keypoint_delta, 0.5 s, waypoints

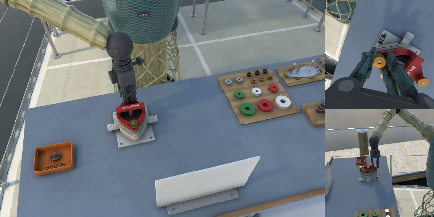R -136 760 667, 0 100 1, 43 1 -90, 25. Base. Camera 879, 0 78 62, 100 0 0

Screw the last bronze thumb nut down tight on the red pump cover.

R500500500496500511506500489 B500500500
